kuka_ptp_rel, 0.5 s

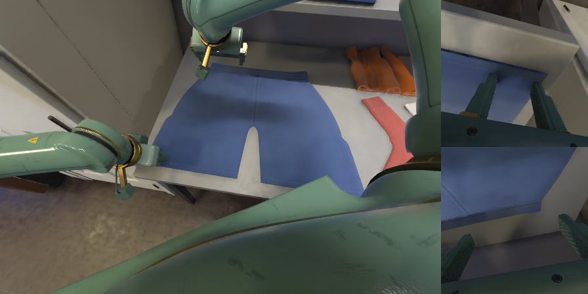R joints 120 32 -111 108 98 -102 140, 584 -185 148, 50 -29 -82, 50 86 0, 110. L joints 98 37 -107 132 78 -83 96, 417 92 17, 29 -18 -94, 50 86 -1, 44. Torso joints 236. Base. Head -21 63. Camera 170 -23 449, 42 -16 -89, -36 -93 0

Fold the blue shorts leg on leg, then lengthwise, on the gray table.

L: PTP_REL {A1 -0.29, A2 -0.95, A3 -0.08, A4 0.01, A5 -0.37, A6 -0.42, A7 1.14}
L: GRIP(27.9)
